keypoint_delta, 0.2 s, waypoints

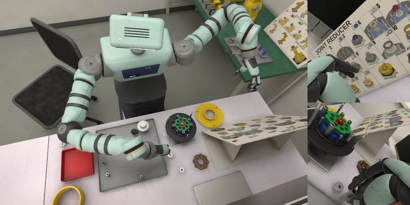R 37 736 177, 3 100 1, 99 -3 12, 1, tips 12 32 104, 21 48 105, 5 43 104. L 400 590 455, 0 100 0, -56 0 83, 81, tips 13 10 103, 18 -89 104, 3 -90 105. Base. Camera 832, 0 86 50, 100 -1 0

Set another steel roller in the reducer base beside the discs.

R517487524508499499498499503t502511496i498492497m500496498 L500500500 B500500500
